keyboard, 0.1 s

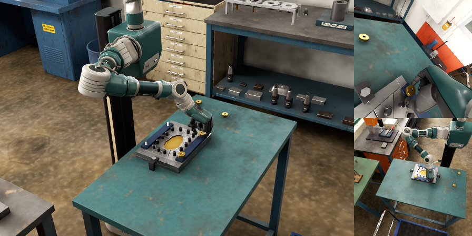R 76 935 1365, -2 100 -1, 99 2 -15, 19, tips 15 23 124, 15 71 126, 7 43 74, -10 40 66, -21 39 60. Base. Camera 993, -1 53 85, 100 3 0

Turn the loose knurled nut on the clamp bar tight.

> d1 q1 l1
